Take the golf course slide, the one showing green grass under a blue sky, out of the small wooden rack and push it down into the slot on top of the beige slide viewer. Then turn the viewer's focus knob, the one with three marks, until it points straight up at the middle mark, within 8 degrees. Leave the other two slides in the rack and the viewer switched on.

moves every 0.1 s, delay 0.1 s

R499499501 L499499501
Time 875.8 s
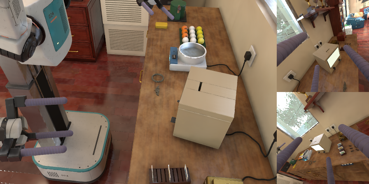C545 R457613334599507514515487402116e421532380 L529606479543507410410512458116e448573613

R499496501 L499496500
R499489501e501491501 L498489500e501490499
R498481500e501483499 L498481501e501482499
R498476500e501478500 L498476501e501478499
R498476501e500478502 L499476501e501478499
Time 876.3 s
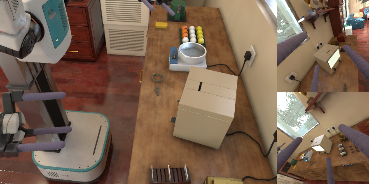C545 R457607334599507514515487402116e421528380 L529600479543507410410512458116e448569614

R499477501e501479501 L499478501e501478499
R499483501e503482496 L499484501e503480499
R500492501 L499492500e503489499
Le502497499
hold
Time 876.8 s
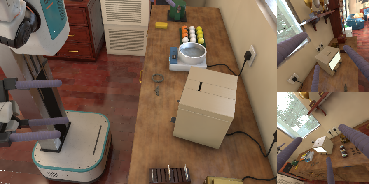C545 R457599334599507514515487402116e421518380 L529593479543507410410512458116e448559613

hold
hold
R504508503497499501464
R512518505493497502500
R519529507490496504500e523513494
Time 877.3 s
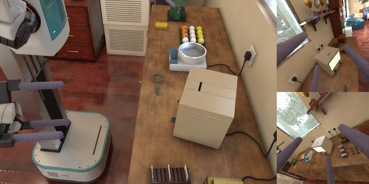C545 R459602335598509515517484403116e422519379 L529592479543507410410512458116e448559613

R523535508486495505500e526515496
R523535508485494506500e529516499
R521533508485494506500e528515502
R519531508484494506500e527514505
R518530508484494506500
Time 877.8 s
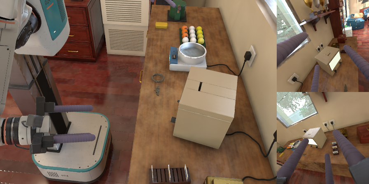C545 R471620338595523522529461413080e436527377 L529592478543507410410512458116e448559613

R517529507484494506500e528515511
R517528506485494506500e527515512
R517527506485494506500e531517516
R516527505484495506500e528516517
R516527505484495506500e524515517
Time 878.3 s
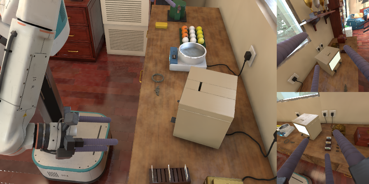C545 R482637342589540523544442432080e451535382 L529592479543507410410512458116e448559614

R515527505484494506500e524517519
R515527505485494506500e522516518
R516528505485494506500e521516520
R516528504484494506500e522518522
R516528504484494505500e519517521
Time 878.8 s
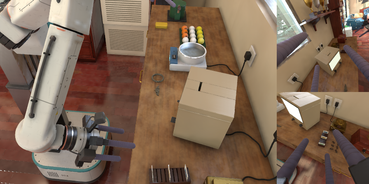C545 R491653344581555519558431457080e462543391 L529592479543507410410512458116e448559614

R517529504484495505500e517516520
R517531503484495506500e516516520
R518532503485494506500e516519520
R519534503485494506500e515521519 L498499500
R521538503484495506500
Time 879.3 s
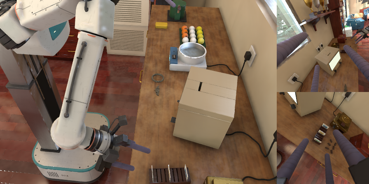C545 R501670346573568510568429485080e472553401 L529592479543507410410512458116e448559614

R522539503485495505500e517529521
R520536503491497503500e510523505
R515529501496499501500
R509520500
R505511500
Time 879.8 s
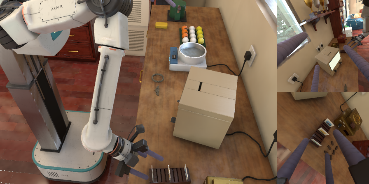C545 R512689347568573502573432503080e478566407 L529592479543507410410512458116e448559614

R502504500
hold
hold
R499499500
hold
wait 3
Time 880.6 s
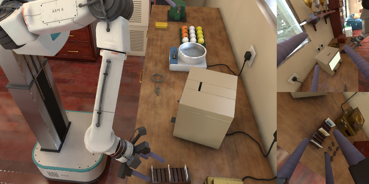C545 R513692347568573502573432502080e479568406 L529592479543507410410512458116e448559614

R498498500
hold
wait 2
R502506500
R506514499500500501500
R508518499e503513494
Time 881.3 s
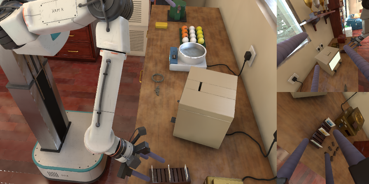C545 R513692347568573502573432502080e479569406 L529592479543507410410512458116e448559614

R508517500e500509487
R506514500
R504510500
R502505500
R500502500
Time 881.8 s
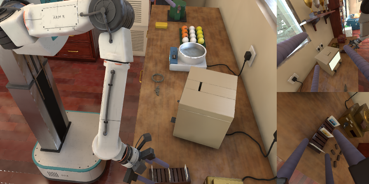C545 R518701347568574502574432502080e480574402 L529592479543507410410512458116e448559614

hold
hold
R499499500500500500476
hold
hold
hold
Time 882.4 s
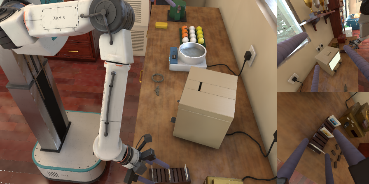C545 R518702347567574502574433502080e480574402 L529592479543507410410512458116e448559614

hold
hold
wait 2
R499499500500500500506e498498494
Re495493487
R499499500e493490483
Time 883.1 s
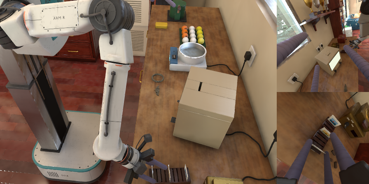C545 R518702347567574502574433502059e480574401 L529592479543507410410512458116e448559614

Re491489479
Re490489478
Re490491479
Re489492479
Re488492479
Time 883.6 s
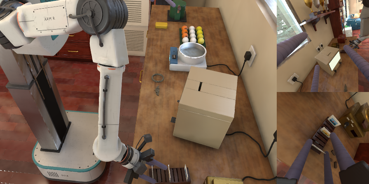C545 R518702347567574502574433502059e474567390 L529592479543507410410512458116e448559614

R499498501e488493480
R499492500
R498484500
R497473502
R497464506
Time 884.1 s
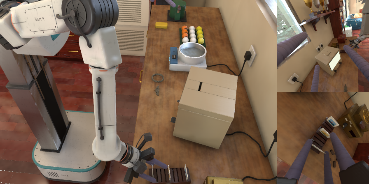C545 R518699347567574502574433502059e469561383 L529592478543507410410512458116e448559614

R499457513500501500500
R501454520500503500500e488461530
R504455527500504501500e488462539
R506458532501505501500e487465543
R507462535501506501500e486469546
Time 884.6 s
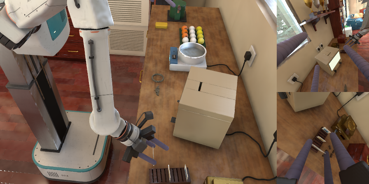C545 R518677355567574499574433499059e462540396 L529592479543507410410512458116e448559614

R509465537500507502500e484472547
R511468538500507502500e482476547
R512470540500507502500
R515473540500507501500
R517474541501507501500
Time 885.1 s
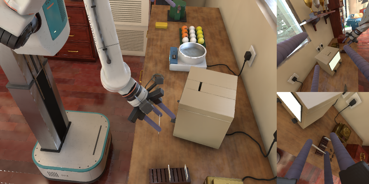C545 R524658376564576491575435489059e452525423 L529592479543507410410512458116e448559614

R519477541501507501500
R522479540500507502500
R525481539500506502500
R528483538501505501500
R532486536501505501500
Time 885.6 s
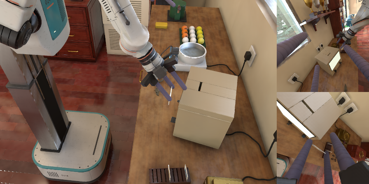C545 R536646399560578482575437479059e442520439 L529592479543507410410512458116e448559614

R534489533500505501500
R533493527500503500500
R530496521
R523498514
R517499508
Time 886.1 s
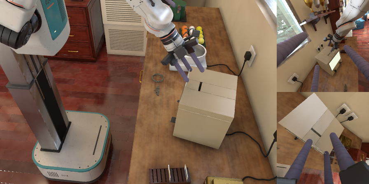C545 R554641416557579479575439474059e446522438 L529592479543507410410512458116e448559614

R510499503
R505499501
hold
hold
hold
